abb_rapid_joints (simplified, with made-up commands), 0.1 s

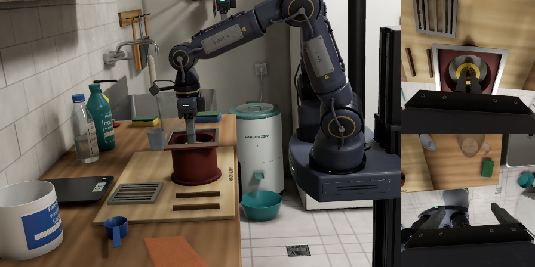R joints -84 14 -86 69 -6 109 -4, 366 -254 363, 0 0 -100, 0 -100 0, 110. L joints -11 21 -9 92 -18 69 8, 469 247 120, 0 0 -100, 0 -100 0, 9. Torso joints 498. Base. Camera 339 1461 491, 8 -96 -28, -99 -6 -8
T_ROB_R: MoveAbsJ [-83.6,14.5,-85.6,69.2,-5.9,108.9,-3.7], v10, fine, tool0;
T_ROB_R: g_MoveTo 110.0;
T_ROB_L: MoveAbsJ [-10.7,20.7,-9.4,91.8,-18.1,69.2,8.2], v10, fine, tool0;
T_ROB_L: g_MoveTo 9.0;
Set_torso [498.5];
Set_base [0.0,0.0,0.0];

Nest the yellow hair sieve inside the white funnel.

T_ROB_L: MoveAbsJ [-10.6,20.8,-9.4,92.0,-18.1,68.8,8.2], v30, fine, tool0;
T_ROB_L: g_MoveTo 7.1;
Set_base [0.0,-0.1,0.0];
